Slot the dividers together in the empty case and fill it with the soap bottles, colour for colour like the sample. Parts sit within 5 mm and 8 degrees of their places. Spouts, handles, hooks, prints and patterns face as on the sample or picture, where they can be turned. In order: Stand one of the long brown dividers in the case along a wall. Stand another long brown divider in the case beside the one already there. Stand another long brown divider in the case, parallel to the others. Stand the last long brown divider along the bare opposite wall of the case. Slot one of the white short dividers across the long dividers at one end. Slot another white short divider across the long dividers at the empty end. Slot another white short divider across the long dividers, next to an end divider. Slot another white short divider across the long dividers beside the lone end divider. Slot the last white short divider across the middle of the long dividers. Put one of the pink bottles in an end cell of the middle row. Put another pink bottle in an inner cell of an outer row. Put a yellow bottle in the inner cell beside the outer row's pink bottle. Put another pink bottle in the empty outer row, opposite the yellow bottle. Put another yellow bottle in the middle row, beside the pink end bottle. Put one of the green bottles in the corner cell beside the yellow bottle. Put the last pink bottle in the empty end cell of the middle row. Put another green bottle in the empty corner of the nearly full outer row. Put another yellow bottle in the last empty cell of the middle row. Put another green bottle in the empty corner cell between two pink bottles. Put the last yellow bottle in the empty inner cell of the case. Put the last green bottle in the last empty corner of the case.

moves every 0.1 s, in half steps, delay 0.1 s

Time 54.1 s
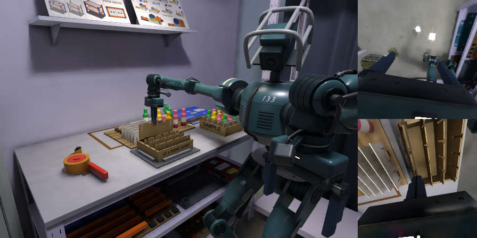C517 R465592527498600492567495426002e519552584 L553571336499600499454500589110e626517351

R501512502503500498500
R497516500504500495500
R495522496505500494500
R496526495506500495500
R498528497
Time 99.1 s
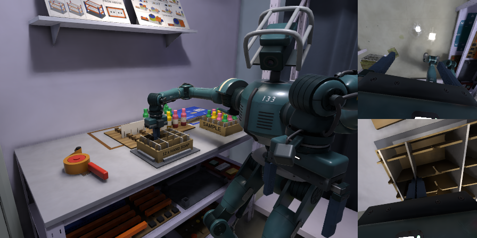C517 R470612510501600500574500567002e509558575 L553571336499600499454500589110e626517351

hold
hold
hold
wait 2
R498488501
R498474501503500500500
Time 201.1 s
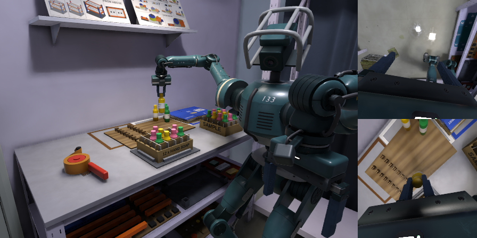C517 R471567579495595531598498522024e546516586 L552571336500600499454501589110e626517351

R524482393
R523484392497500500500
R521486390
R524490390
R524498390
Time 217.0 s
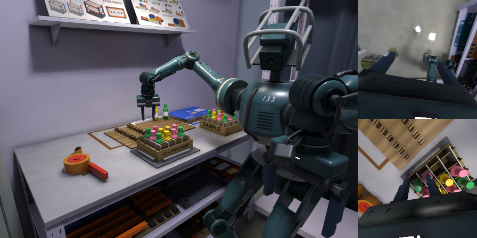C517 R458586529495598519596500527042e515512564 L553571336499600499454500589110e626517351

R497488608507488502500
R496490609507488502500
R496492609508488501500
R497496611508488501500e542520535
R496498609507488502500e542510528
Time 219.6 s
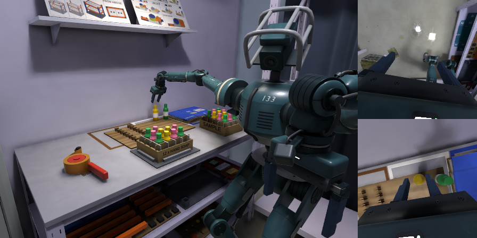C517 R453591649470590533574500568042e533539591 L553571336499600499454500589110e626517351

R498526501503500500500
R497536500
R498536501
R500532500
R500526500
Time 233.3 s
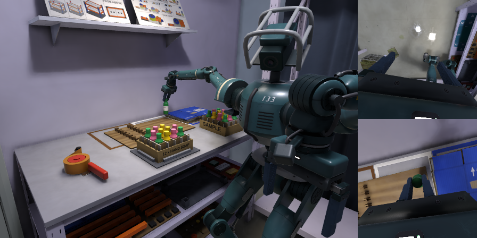C517 R472589657470590533573500568023e548535594 L552571336500600499454500589110e626517351

R511456406
R510466399
R509474394499500498500
R511480393
R511482393
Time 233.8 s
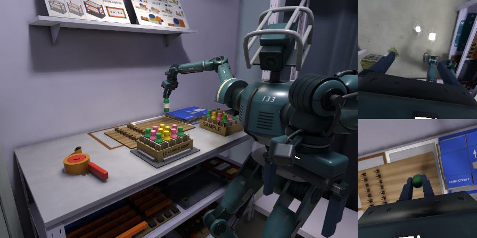C517 R475579630470590533573500568023e561520590 L552571336500600499454500589110e626517351

R511484393
R511488390e519472483
R511490390e519498498
R510490391499500498500e513522513
R510492391e501530517
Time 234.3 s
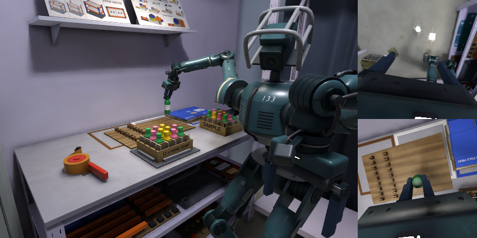C517 R478575600470590532573500568023e568511585 L552571336499600499454500589110e626517351

R510494391e491524515
R510496391e481508505
R510496391e470494498
R510498391
R510500391
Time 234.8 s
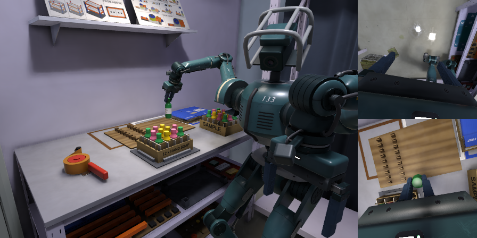C517 R481573570470590532573500568023e565515587 L553571336500600499454500589110e626517351

R510504391
R508508395
R507510404
R506514430
R504516456
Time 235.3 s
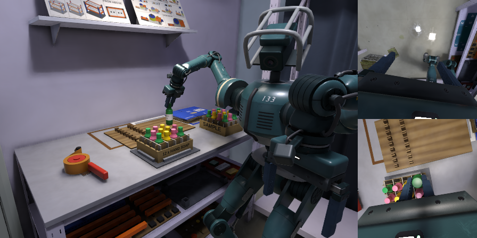C517 R484575543471590532573500568023e548512584 L552571336500600499454500589110e626517351

R501510479
hold
hold
hold
R498510501
R498520501
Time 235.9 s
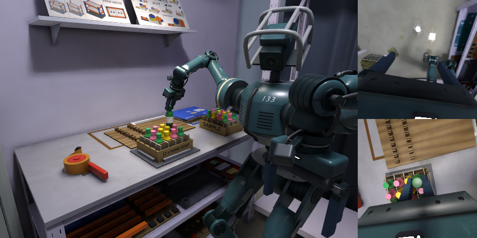C517 R484577539471591531573500568023e543512582 L553571336499600499454500589110e626517351

R498522501
R500520500498500501500
R500524500
R500526500
R500528500
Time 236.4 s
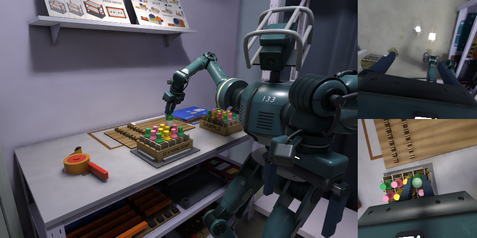C517 R484583539470591530573501568023e541514583 L553571336499600499454500589110e626517351

R500530500
R500530500
R500530500
R500530500
R500530500
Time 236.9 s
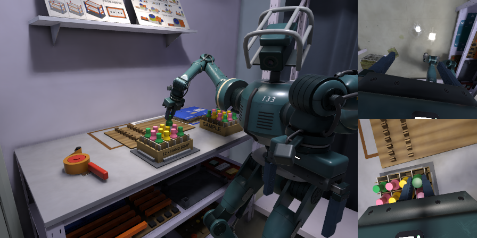C517 R484591539471591530573501568023e538517583 L553571336499600499454500589110e626517351

R500530500
R499530498
R500526500
R500520500
hold
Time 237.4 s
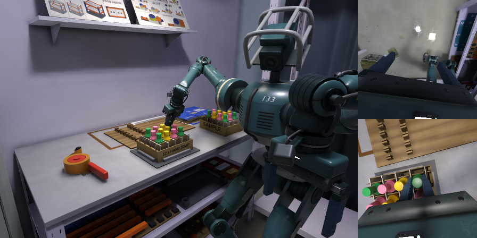C517 R484599539471591530573501568023e534520583 L552571336499600499454500589110e626517351

R500502500
hold
hold
R500502500
R500504500
R500506500
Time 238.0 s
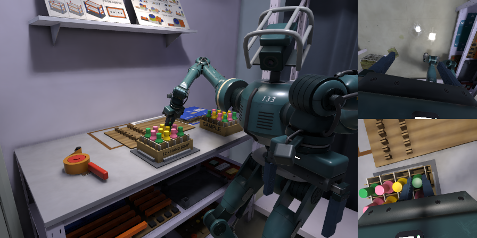C517 R484601539471591530573501568023e533521584 L553571336499600499454500589110e626517351

R500500500
hold
hold
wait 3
R500500500500500500512
hold
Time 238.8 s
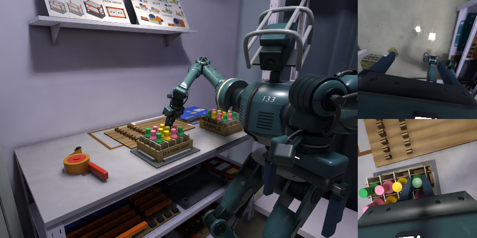C517 R484601539471591530573501568023e533521584 L553571336499600499454500589110e626517351

hold
hold
hold
hold
R500484500
R502464499
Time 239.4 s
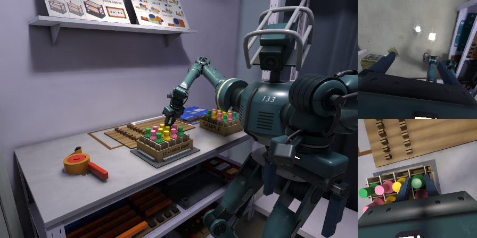C517 R484601539471591530573501568035e533521584 L552571336499600499454500589110e626517351

R502440499
R499420496500500500540
R493412481499500498540
R485416461496500495540
R475430441494500492500e467464460
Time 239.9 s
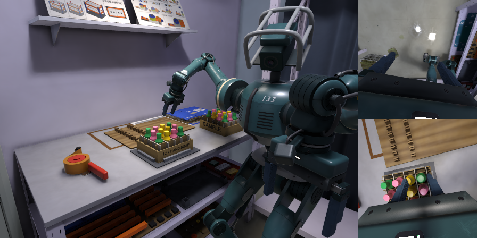C517 R483581536471591529573501568053e538515583 L553571336499600499454500589110e626517351

R468444426494500492500
R464458417491500492500
R463468413491500492500
R464474414491500492500
R467476422490500493500e452488444
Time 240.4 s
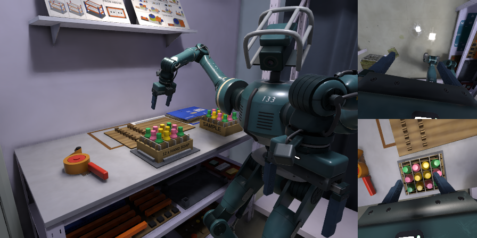C517 R474568515479595523573500568080e527503567 L552571336500600499454501589110e626517351

R476482443492500496500e460504465
R483490465495500496500e471508479
R491496482e485506491
hold
hold
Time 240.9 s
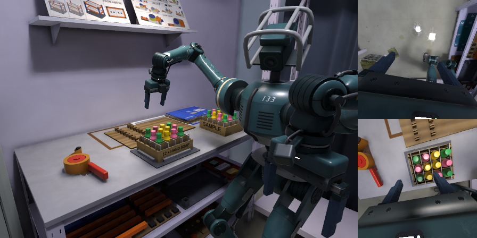C517 R469564504483597519573500568080e518502557 L552571336499600499454500589110e626517351

hold
hold
hold
hold
hold
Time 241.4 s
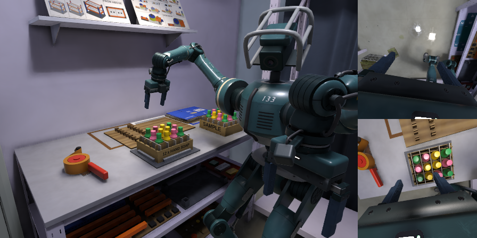C517 R469564504482597519573500568080e518502557 L553571336499600499454500589110e626517351

hold
hold
hold
hold
hold
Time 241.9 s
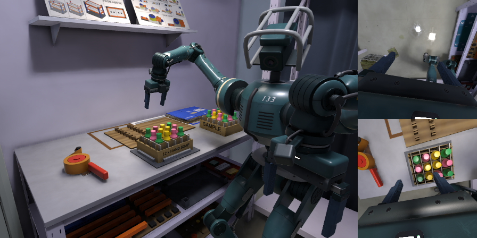C517 R469564504482597519573500568080e518502557 L553571336499600499454500589110e626517351

done
